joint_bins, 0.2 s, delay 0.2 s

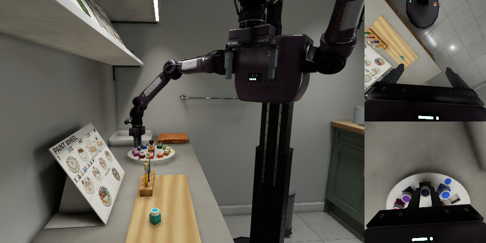R joints 69 84 -138 50 -26 34 -25, 199 -747 57, 0 0 -100, -97 -24 0, 25. L joints 141 16 -122 90 -76 48 156, 490 82 486, 0 0 -100, 0 100 0, 110. Torso joints 858. Base. Camera 1091 334 470, -77 -62 -18, -63 78 1

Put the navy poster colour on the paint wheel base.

130 129 128 129 126 127 126 93 128 128 128 128 128 128 128 255 128 128 128 128
